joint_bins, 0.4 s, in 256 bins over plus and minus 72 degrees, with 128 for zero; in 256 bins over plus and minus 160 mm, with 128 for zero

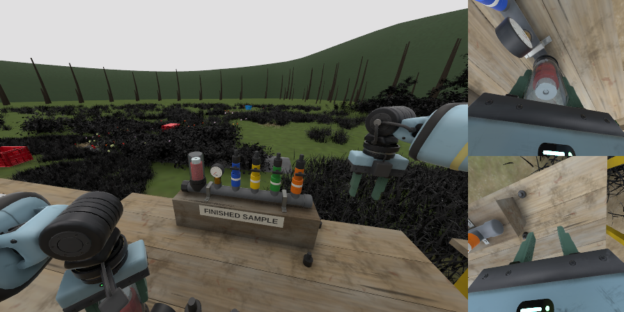R joints 144 44 -108 67 -74 97 -140, 602 -382 230, 0 -1 -100, -32 -95 1, 45. L joints 117 54 -81 130 94 -97 -72, 393 214 116, 0 0 -100, -53 85 0, 56. Torso joints 380. Base. Camera 217 0 500, 93 0 -37, 0 -100 0

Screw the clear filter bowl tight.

128 128 128 128 128 128 128 104 127 128 129 128 128 128 41 120 128 128 128 128
